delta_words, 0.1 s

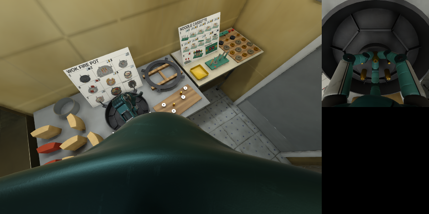R -201 745 329, 1 100 1, 2 1 -100, 11, tips 0 -14 151, 13 7 150, -12 7 150. Base. Camera 802, 0 91 41, 100 0 0

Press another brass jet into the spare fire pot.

R up 2 tipaway 0 open 7t500524486i470481475m529482477 B500500500
